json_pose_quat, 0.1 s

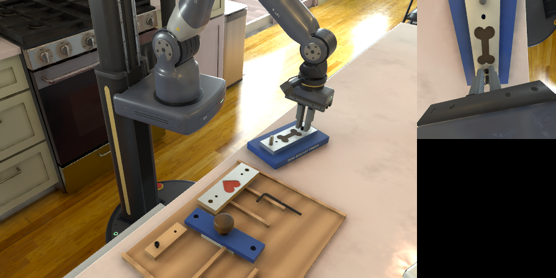R 481 -41 52, -1 1 -100, -97 23 1, 13. Base. Camera 630 -897 609, -37 72 -59, 89 46 0
{"arm": {"position": [0.481, -0.041, 0.052], "rotation": [0.000, -0.619, 0.786, 0.005], "gripper": 0.013}, "base": [0.000, 0.000, 0.000]}

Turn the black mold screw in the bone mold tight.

{"arm": {"position": [0.481, -0.041, 0.053], "rotation": [-0.001, -0.708, 0.706, 0.005], "gripper": 0.007}}
